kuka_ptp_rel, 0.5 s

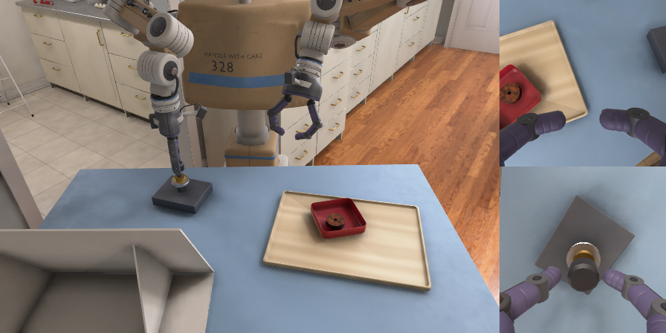R joints 120 -4 -123 61 -73 41 135, 473 -112 108, 0 0 -100, 95 31 0, 39, tips 0 -28 146, 0 27 147. L joints 131 33 -109 126 -60 -4 -110, 434 152 162, 50 -24 -83, -43 -91 0, 28, tips 0 22 130, 0 -22 130. Torso joints 468. Base. Camera 1201 187 609, -81 -14 -56, -13 99 -5

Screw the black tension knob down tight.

R: PTP_REL {A1 7.98, A2 -2.70, A3 -7.61, A4 -3.55, A5 0.37, A6 12.45, A7 -3.76}
R: GRIP(46.7)
R: SET_index({index_x 0.0, index_y -0.9, index_z 0.4})
L: PTP_REL {A1 0.11, A2 -0.02, A3 0.06, A4 -0.03, A5 -0.05, A6 0.13, A7 0.03}
L: GRIP(28.1)
